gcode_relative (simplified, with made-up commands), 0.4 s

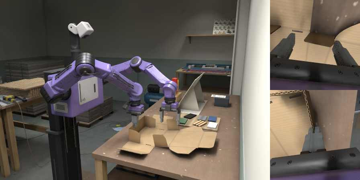R 449 1 71, 0 0 -100, -100 1 0, 3. L 619 143 67, 2 0 -100, 100 -4 2, 94. Base. Camera 972 -1110 574, -41 88 -23, 91 42 -1

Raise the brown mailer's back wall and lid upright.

T1 G91 G1 X0.0 Y0.0 Z0.0 A0.0 B0.0 C0.0 S3.2
T2 G91 G1 X-32.9 Y1.0 Z15.1 A0.0 B0.0 C0.0 S93.9
